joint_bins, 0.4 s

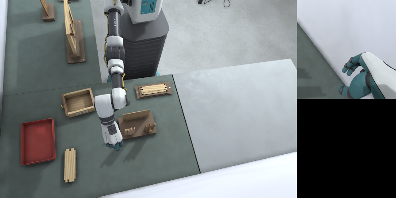R joints 71 12 43 12 -69 -24, 738 -358 1092, 15 -14 -98, 97 20 12, 30, tips 15 24 124, 24 69 125, 6 70 125, -10 40 66, -21 39 60. Torso joints 383. Base. Camera 941 -370 2078, -35 22 -91, 29 95 11

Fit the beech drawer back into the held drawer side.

107 143 149 177 114 159 80 128 128 128 128 128 128 128 128 128 128 128 128 128 128 128 128 128 128 128
